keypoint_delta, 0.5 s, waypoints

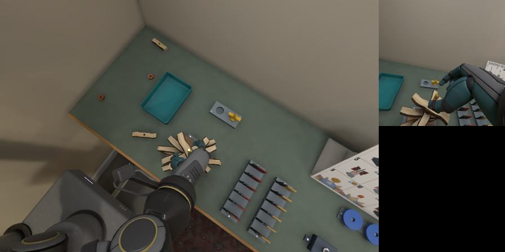R -6 389 36, -21 91 36, 86 0 51, 25, tips 12 14 104, 13 65 106, 5 36 62. Base. Camera 729, 0 97 23, 100 0 0

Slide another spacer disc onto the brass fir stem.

R431600671490501479478501494t500500500m500500499 B500500500
